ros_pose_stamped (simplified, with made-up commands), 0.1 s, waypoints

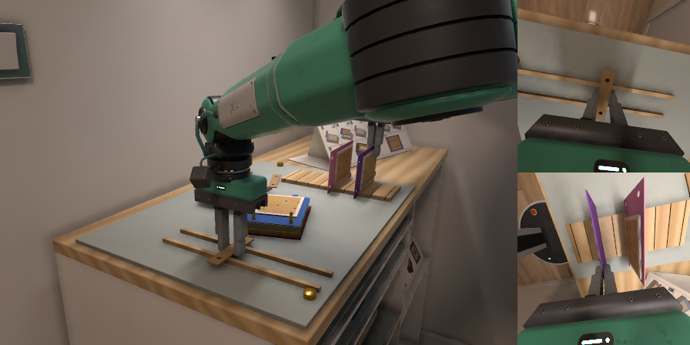R 463 -1 98, 2 0 -100, 99 10 2, 4. L 501 483 27, 0 0 -100, 99 11 0, 21. Base. Camera 94 936 335, 59 -76 -29, -79 -61 0
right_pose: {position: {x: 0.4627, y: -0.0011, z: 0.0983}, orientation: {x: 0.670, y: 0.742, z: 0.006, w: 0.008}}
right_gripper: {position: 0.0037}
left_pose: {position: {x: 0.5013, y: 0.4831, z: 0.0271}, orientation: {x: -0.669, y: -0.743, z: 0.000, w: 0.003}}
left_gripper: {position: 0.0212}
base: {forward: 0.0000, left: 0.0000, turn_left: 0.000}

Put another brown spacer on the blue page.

right_pose: {position: {x: 0.4627, y: -0.0011, z: 0.1133}, orientation: {x: 0.671, y: 0.742, z: 0.007, w: 0.008}}
right_gripper: {position: 0.0000}
left_pose: {position: {x: 0.5013, y: 0.4831, z: 0.0421}, orientation: {x: -0.663, y: -0.748, z: 0.001, w: 0.003}}
left_gripper: {position: 0.0133}
base: {forward: 0.0000, left: -0.0005, turn_left: 0.000}
